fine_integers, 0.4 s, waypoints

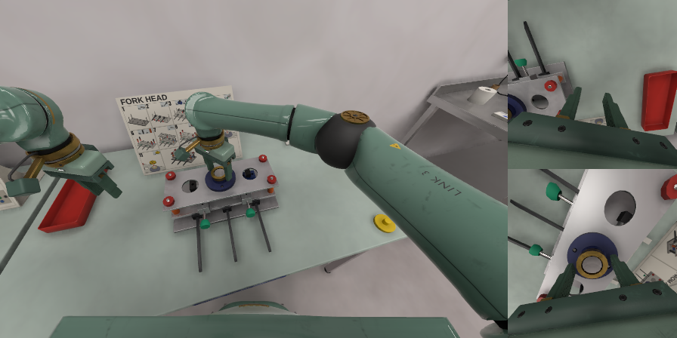R 480 110 145, 1 0 -100, 54 84 0, 65. L 365 363 205, -1 0 -100, 15 99 0, 40. Base. Head 0 49. Camera 133 1 553, 66 0 -75, 0 -100 0
48040,11036,14456,8905,30050,15,6471,36507,36342,20483,-2337,-31254,-25,4025,0,0,0,26,8513

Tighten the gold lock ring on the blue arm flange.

48108,11055,14473,-4911,30963,-86,6471,36502,36324,20490,-2337,-31255,-32,4025,2,2,-1,27,8514
